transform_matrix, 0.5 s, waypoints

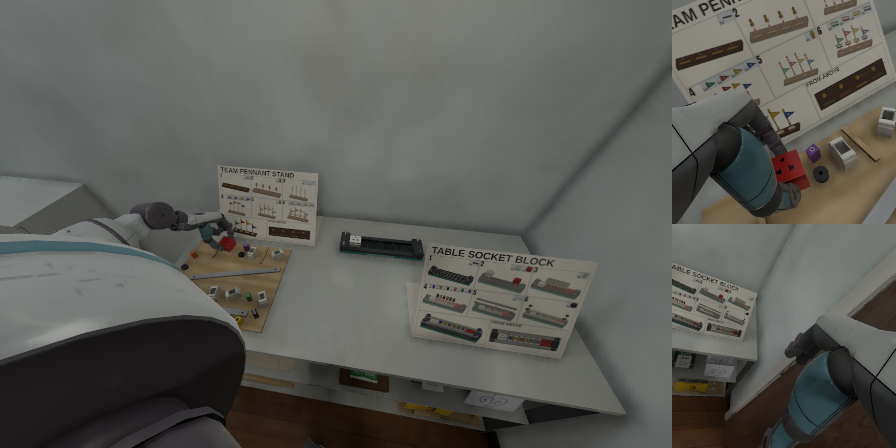R 150 -498 589, 0 0 -100, 100 0 0, 119, tips 21 -14 152, 30 130 154, 6 130 154. L 356 719 85, 8 -23 -97, -96 -29 -1, 23, tips 21 -27 153, 22 -86 155, 9 -54 83. Base. Head 34 44. Camera 122 47 732, 59 40 -70, 56 -83 0
right matrix: 0.001 1.000 -0.001 0.150 1.000 -0.001 -0.002 -0.498 -0.002 -0.001 -1.000 0.589; gripper: 0.119; thumb: 0.021 -0.014 0.152; index: 0.030 0.130 0.154; middle: 0.006 0.130 0.154
left matrix: 0.277 -0.958 0.077 0.356 -0.929 -0.287 -0.232 0.719 0.244 -0.007 -0.970 0.085; gripper: 0.023; thumb: 0.021 -0.027 0.153; index: 0.022 -0.086 0.155; middle: 0.009 -0.054 0.083
base: 0.000 0.000 0.000
head: 0.598 0.772

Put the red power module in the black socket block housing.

right matrix: 0.000 1.000 -0.001 0.151 1.000 0.000 -0.001 -0.498 -0.001 -0.001 -1.000 0.588; middle: 0.006 0.130 0.155
left matrix: 0.306 -0.949 0.078 0.432 -0.919 -0.316 -0.234 0.611 0.247 0.000 -0.969 0.122; gripper: 0.008; thumb: 0.022 -0.043 0.150; index: 0.025 -0.070 0.151; middle: 0.009 -0.056 0.079
